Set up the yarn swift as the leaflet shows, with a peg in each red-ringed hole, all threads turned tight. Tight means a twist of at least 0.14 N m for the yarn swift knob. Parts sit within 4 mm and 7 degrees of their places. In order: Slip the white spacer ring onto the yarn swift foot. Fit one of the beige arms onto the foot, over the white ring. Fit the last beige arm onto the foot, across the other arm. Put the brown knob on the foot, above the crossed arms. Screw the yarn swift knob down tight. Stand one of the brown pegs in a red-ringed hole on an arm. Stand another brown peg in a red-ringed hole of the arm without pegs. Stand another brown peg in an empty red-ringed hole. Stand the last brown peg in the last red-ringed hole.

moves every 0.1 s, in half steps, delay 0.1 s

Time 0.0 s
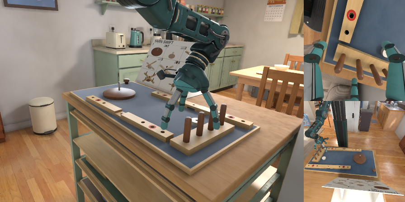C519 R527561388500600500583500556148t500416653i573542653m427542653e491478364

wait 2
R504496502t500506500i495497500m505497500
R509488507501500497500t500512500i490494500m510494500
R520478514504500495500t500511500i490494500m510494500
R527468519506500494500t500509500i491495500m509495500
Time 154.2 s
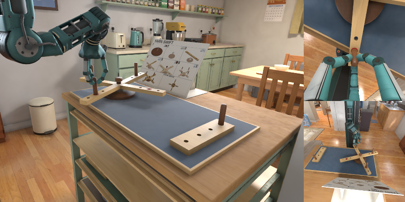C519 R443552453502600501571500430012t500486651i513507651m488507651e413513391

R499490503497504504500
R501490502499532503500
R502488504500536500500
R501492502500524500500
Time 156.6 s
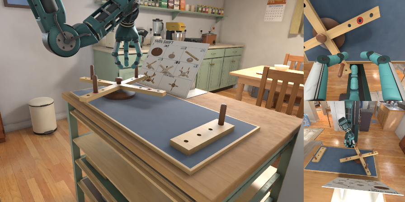C519 R477535460500600500515500401038t500473652i523513653m476514652e433510407

R594498485499538498500
R595500480501538497500
R596500473501538497500
R596502468499540498500
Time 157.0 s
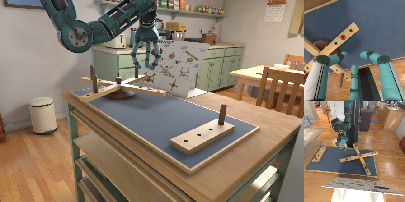C519 R497535456500600500487500401038t500472652i523513653m476514652e443507410

R595502462499540498500
R596504455500538500500
R595506448502538499500
R595508444501538497500
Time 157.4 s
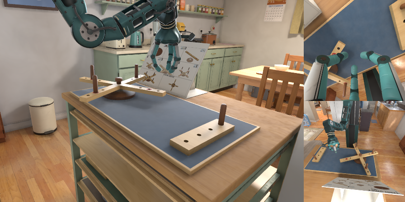C519 R517536448499600500460500408038t500472652i523513653m476514652e452503409

R592510439499538498500
R589510433499538498500
R586510431499538498500
R581512426499536498500
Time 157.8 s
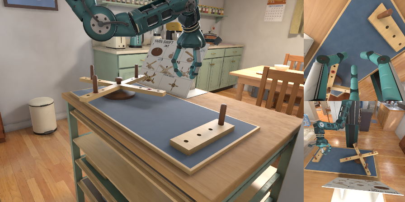C519 R536538435500600500437500422038t500472652i523513653m476514652e462498406

R578516421499536498500
R573520419499534498500
R569524419499532498500
R560526424501530497500
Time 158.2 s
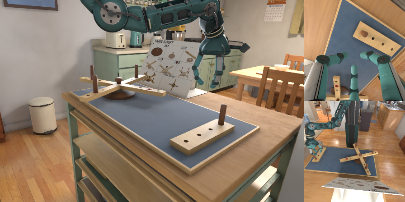C519 R552542419499600500419499441038t500472652i523513653m476514652e472492401

R544530441501524497500
R527528461499514498500
R511520483499506498500
R503510494
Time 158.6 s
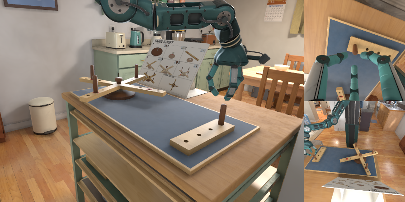C519 R560548408500600500412500453038t500472652i523514653m476514652e478485396

R500504500
R500500500500500500500
hold
hold
R500518500
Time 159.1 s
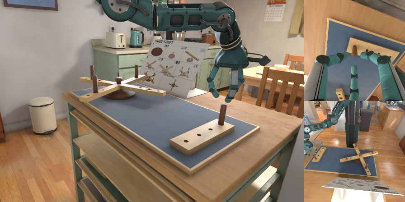C519 R560548407500600500411500453038t500472652i523514653m476514652e479485396

R498536501498500501500
R498544501
R500540500
R500532500
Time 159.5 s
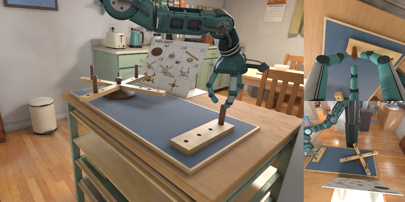C519 R560554407500600500411500454038t500472652i523514653m476514652e480484396

R500520500
R500508500
hold
R500500500
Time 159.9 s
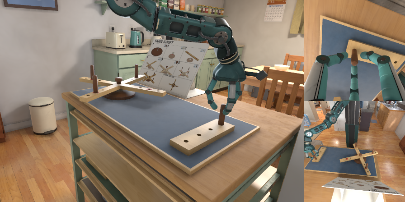C519 R560559407500600500411500454038t500472652i523514653m476514652e481482396

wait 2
Rt500502500i497498500m502499500
Rt500504500i495497500m504497500
hold
Rt500504501i495497500m504497500
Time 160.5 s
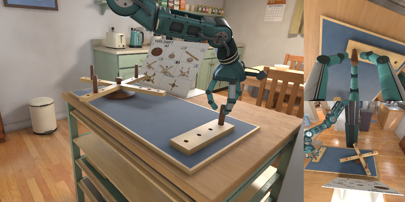C519 R560559407500600500411500453034t500474652i521512653m478513653e481482396

Rt500504501i495497500m504497500
Rt500505500i495497500m504497500
Rt500506500i495497500m505497500
Rt500506500i495497500m505497500
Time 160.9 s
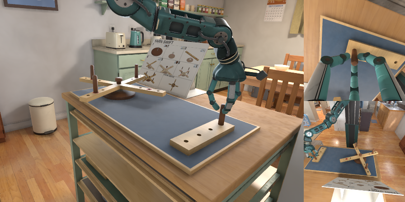C519 R560559407500600500411500453022t500480653i515509653m483510653e481482396

Rt500505500i495497500m505497500
R500496500t500505497i492496495m507496496
R500478500t500515491i480489486m519489487
R496458505500498500500t500524485i470483476m529483477
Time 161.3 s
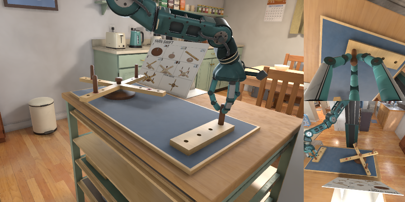C519 R560559407500600500411500453015t500483653i513507654m486508653e481482396

R475448526500492500500t500525484i469482474m531482475
R452450550500486500500i470483475
R433460566500484500500t500524485i470483476m530483476
R428468574500482500500
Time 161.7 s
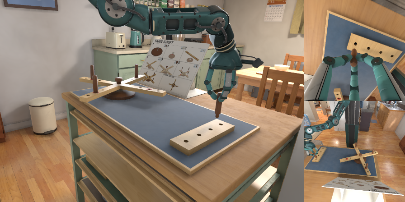C519 R556549412500600500414500449012t500485652i511506652m487508652e474490398

R425476577501480502500
R425478577501480502500
R426480575501480502500
R427482576500480500500
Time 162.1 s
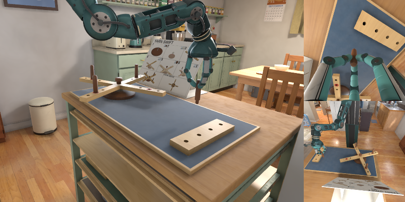C519 R540544427500600500422500438012t500485651i511506652m487508652e463498403

R425484577500480500500
R423486578501480502500
R425486577501480502500
R425488577501480502500
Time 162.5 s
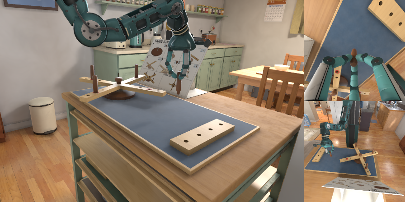C519 R525540443501600500431500427012t500485651i511506652m487508652e454503408

R425490577501480502500
R424494575501482502500
R426496575500482500500
R429500571500482500500
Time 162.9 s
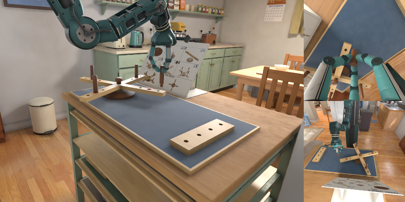C519 R509538459501600500442500418012t500485651i511506652m487508652e447505413

R445506558501484502500
R460510541501490502500
R479512520501494502500
R492510506
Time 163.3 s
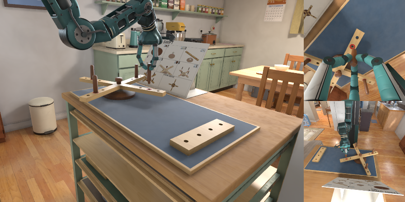C519 R497539471500600500451500413012t500485651i511506652m487508652e442506416

R498508501
R498506501
R497504499
R499504498
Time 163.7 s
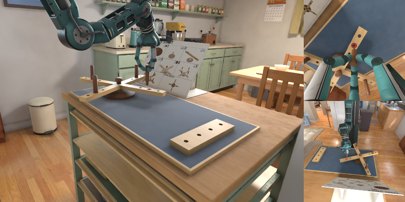C519 R496541472500600500452500412012t500485651i511506652m487508652e441506416

R500502500
hold
hold
R509506500
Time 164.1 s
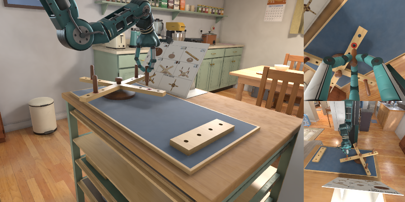C519 R496541472500600500452500412012t500485651i511506652m487508652e441506416

R516514501
R516518501
R509516500
R503514501
